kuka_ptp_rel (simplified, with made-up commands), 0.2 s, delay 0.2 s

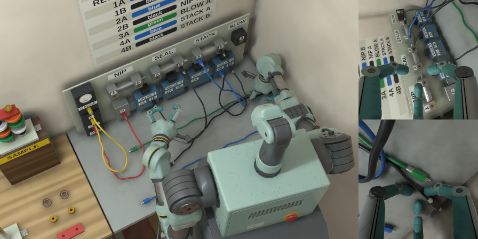R joints 41 8 -7 48 43 -106 106, 580 -279 1, 1 -3 -100, 30 -95 3, 26, tips 0 -21 133, 19 11 132, -19 11 132. L joints -7 4 3 134 52 -67 15, 475 149 249, 88 -40 -26, -37 -20 -91, 42, tips 0 29 133, 25 -15 133, -25 -14 133. Torso joints 509. Base. Camera -439 353 1761, 49 -13 -86, -26 -96 -1

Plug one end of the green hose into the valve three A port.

R: PTP_REL {A1 0.58, A2 -0.04, A3 -0.20, A4 -1.07, A5 -0.21, A6 0.69, A7 -0.35}
R: GRIP(14.1)
R: SET_thumb({thumb_x 0.0, thumb_y 3.5, thumb_z 0.1})
R: SET_index({index_x -3.2, index_y -1.7, index_z 0.1})
R: SET_middle({middle_x 3.2, middle_y -2.6, middle_z 0.1})
